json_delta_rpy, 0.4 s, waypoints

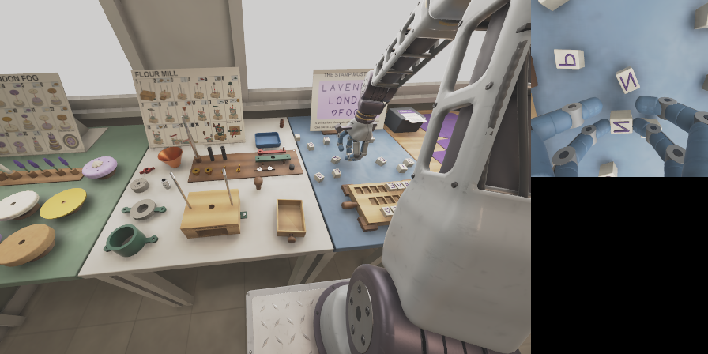R 815 -191 44, 0 0 -100, 100 4 0, 33, tips 18 -25 130, 18 24 131, -18 22 148, -18 -18 146. Base. Camera 322 182 489, 67 -7 -73, -10 -99 0

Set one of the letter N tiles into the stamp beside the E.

{"arm": {"position": {"x": -84.3, "y": -20.6, "z": 32.2}, "rotation": {"roll": 1.1, "pitch": 1.4, "yaw": -2.0}, "thumb": {"thumb_x": 0.0, "thumb_y": -0.2, "thumb_z": 0.0}, "index": {"index_x": 0.0, "index_y": 0.2, "index_z": 0.1}, "middle": {"middle_x": 0.0, "middle_y": -4.1, "middle_z": -1.0}, "ring": {"ring_x": 0.0, "ring_y": 5.1, "ring_z": -1.5}}, "base": {"forward": 0.0, "left": 0.2, "turn_left": 0.0}}
